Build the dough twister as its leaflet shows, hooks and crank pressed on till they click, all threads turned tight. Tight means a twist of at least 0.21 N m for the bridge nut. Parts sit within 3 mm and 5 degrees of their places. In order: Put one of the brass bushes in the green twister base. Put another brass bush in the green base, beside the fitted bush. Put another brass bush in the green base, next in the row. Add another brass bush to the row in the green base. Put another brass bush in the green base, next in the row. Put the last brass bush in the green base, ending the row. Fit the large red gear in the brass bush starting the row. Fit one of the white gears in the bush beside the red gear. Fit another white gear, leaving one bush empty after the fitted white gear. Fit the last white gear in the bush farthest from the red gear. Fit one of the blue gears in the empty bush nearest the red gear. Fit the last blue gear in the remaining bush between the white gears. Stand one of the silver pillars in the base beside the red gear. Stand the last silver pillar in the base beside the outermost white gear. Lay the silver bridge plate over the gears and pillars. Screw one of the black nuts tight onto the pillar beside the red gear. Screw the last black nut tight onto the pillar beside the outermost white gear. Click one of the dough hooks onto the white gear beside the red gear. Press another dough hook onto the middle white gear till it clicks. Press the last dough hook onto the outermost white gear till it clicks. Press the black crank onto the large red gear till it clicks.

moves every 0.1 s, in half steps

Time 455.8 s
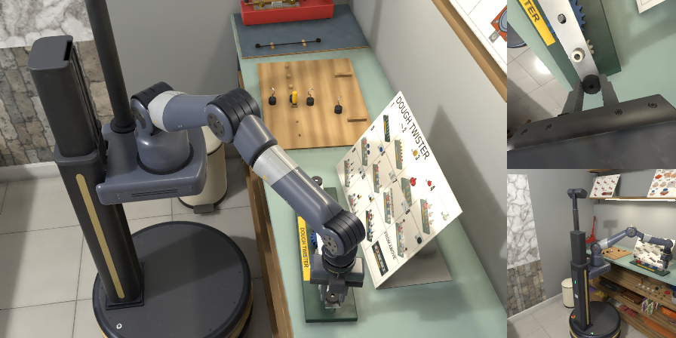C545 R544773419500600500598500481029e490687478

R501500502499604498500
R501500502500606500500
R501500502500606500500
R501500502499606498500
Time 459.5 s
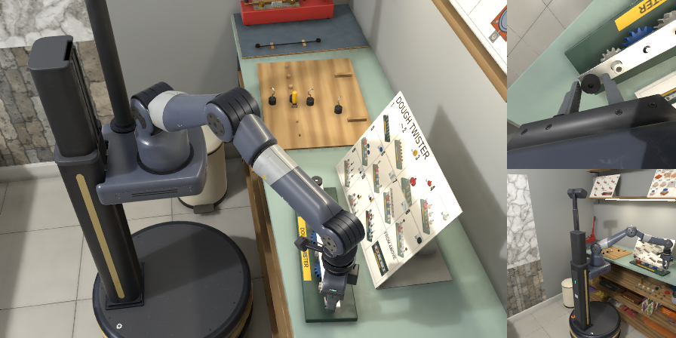C545 R544773419500600500515500599039e490686478

R498498501500396500500
R498498501500396500500
R498500501500396500500
R499500503500396500500
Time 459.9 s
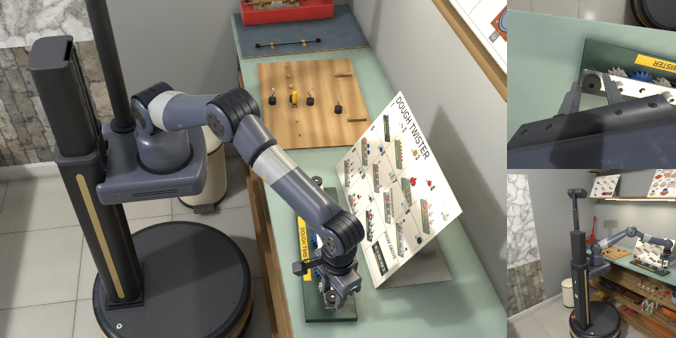C545 R544773419501600500441500581039e490686478

R499498503500396500500
R499498503500396500500
R498498501500396500500
R498498501500396500500
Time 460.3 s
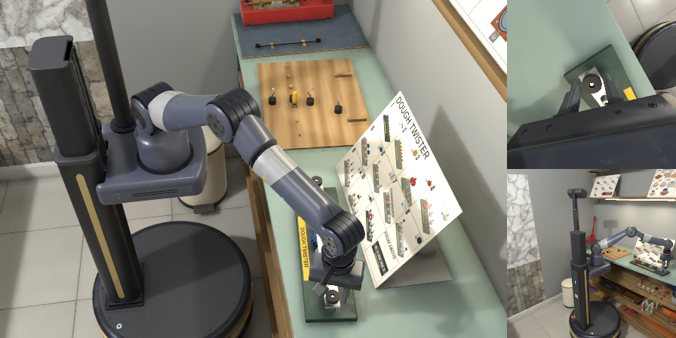C545 R544773419501600500401500516039e490687478

R498498501500394500500
R498498501500394500500
R498498501500396500500
R498498501500396500500
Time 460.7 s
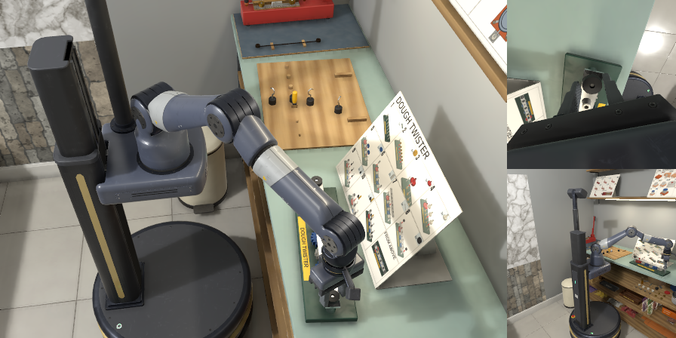C545 R544773419500600501420501441039e490687478

R498498501500396500500
R499498503500396500500
R499498503500396500500
R498500501500396500500
